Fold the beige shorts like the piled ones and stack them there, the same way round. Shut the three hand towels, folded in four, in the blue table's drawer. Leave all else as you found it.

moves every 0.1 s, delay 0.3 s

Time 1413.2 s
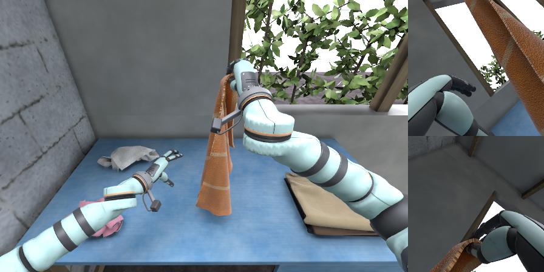C533 R515534368483533593503406534000t514537603i517546605m501545605e585576299 L475612371548568555475571434081t513511603i518410604m503409605e398602278 E500532

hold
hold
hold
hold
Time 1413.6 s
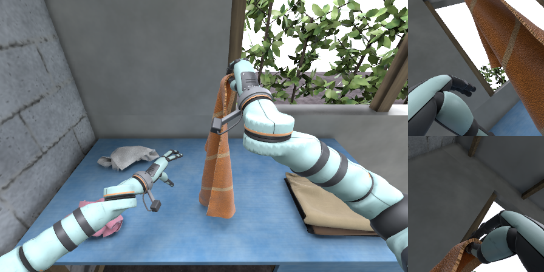C533 R515534368483533593503406534000t514537603i517546605m501545605e585576299 L475612371548568555475571434081t513511603i518410604m503409605e398602278 E500532

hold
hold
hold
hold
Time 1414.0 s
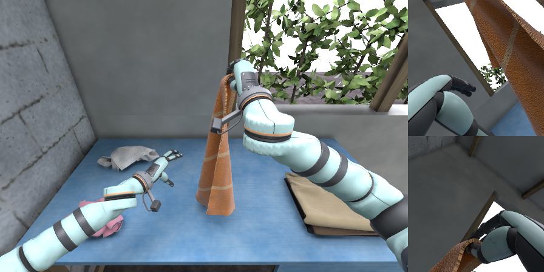C533 R515534368483533593503406534000t514537603i517546605m501545605e585576299 L475612371548568555475571434081t513511603i518410604m503409605e398602278 E500532

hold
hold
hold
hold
